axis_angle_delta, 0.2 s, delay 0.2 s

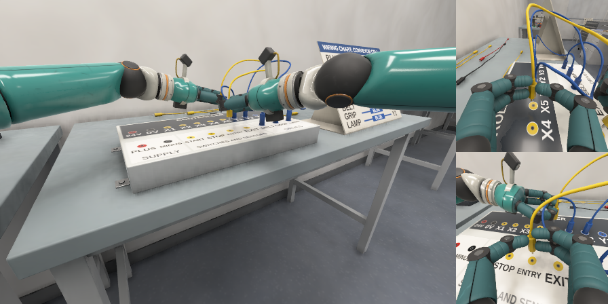R 644 -1 908, 68 69 -26, 71 -70 0, 5, tips 0 -13 130, 12 7 130, -12 11 131. L 751 19 908, 53 -81 -23, -84 -55 -2, 5, tips 0 13 130, 12 -7 131, -12 -11 132. Base. Head 0 23. Camera 193 0 983, 92 0 -39, 0 -100 0

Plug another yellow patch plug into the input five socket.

right position: -0.2 -0.1 -0.4; rotation: -0.73 -0.68 -0.02 0.4; gripper: 0.0; thumb: 0.0 1.9 -1.4; index: 0.0 -1.4 -0.9; middle: 0.0 -1.7 -1.0
left position: -0.2 -0.1 -0.8; rotation: -0.71 0.71 -0.01 0.7; gripper: 0.0; thumb: 0.0 -2.0 -1.5; index: 0.0 1.5 -1.0; middle: 0.0 1.9 -1.1
base: 0.0 0.0 0.0
